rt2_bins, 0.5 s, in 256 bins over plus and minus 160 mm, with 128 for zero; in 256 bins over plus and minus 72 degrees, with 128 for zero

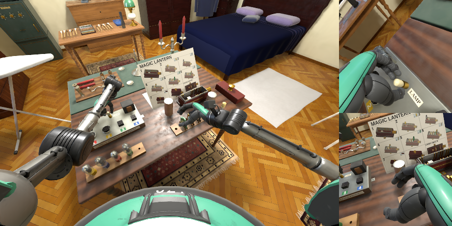R 401 -67 208, 1 74 -67, 100 -2 -1, 52, tips 15 13 124, 24 80 125, 6 80 125, -10 40 66, -21 39 60. L 536 350 89, 0 -1 -100, 24 -97 1, 24, tips 15 -27 124, 24 -67 125, 6 -66 125, -10 -41 66, -21 -39 60. Base. Head 0 50. Camera 75 -21 643, 63 1 -78, 0 -100 -1

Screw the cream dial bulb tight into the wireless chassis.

0 128 128 128 128 128 128 116 128 128 128 128 128 128 128 128 128 128 128 128 128 128 128 128 128 128 128 128 128 235 128 122 128 128 135 128 128 134 128 128 128 128 128 128 128 128 128 128 128 128
